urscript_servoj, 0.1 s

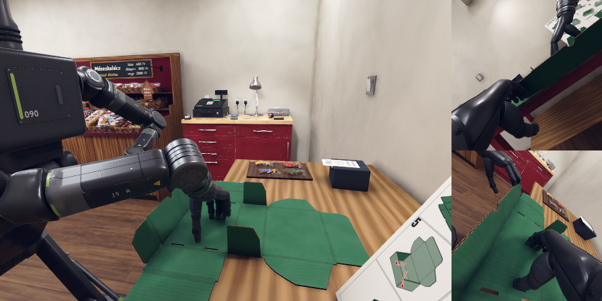R joints 55 19 -52 66 78 -71 -51, 533 -47 867, 0 1 -100, 14 99 1, 79, tips 15 -1 124, 21 93 125, 4 94 125, -12 94 121, -27 93 108. L joints 33 53 -87 125 -42 -72 100, 394 165 857, 60 -4 -80, -80 4 -61, 62, tips 15 -8 124, 21 -86 125, 4 -85 125, -13 -86 122, -28 -88 109. Torso joints 336. Base. Camera 691 -535 1189, -20 95 -25, 98 20 -2
servoj([0.9596, 0.3242, -0.9111, 1.1582, 1.3631, -1.2324, -0.8918]) # right
rq_move(44) # right
set_thumb([0.015, -0.001, 0.124]) # right
set_index([0.021, 0.093, 0.125]) # right
set_middle([0.004, 0.094, 0.125]) # right
set_ring([-0.012, 0.094, 0.121]) # right
set_little([-0.027, 0.093, 0.108]) # right
servoj([0.5716, 0.9283, -1.5240, 2.1869, -0.7364, -1.2620, 1.7484]) # left
rq_move(89) # left
set_thumb([0.015, -0.008, 0.124]) # left
set_index([0.021, -0.086, 0.125]) # left
set_middle([0.004, -0.085, 0.125]) # left
set_ring([-0.013, -0.086, 0.122]) # left
set_little([-0.028, -0.088, 0.109]) # left
set_torso([0.336])
set_base([0.000, 0.000, 0.0000])

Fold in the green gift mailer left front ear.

servoj([0.9568, 0.3085, -0.9303, 1.1224, 1.3500, -1.2374, -0.8999]) # right
rq_move(18) # right
set_thumb([0.013, -0.003, 0.124]) # right
set_middle([0.003, 0.109, 0.126]) # right
set_little([-0.028, 0.095, 0.107]) # right
servoj([0.7630, 0.9950, -1.4982, 2.2256, -0.3431, -1.1058, 1.5888]) # left
set_ring([-0.013, -0.087, 0.122]) # left
set_torso([0.335])
set_base([0.000, 0.000, 0.0001])
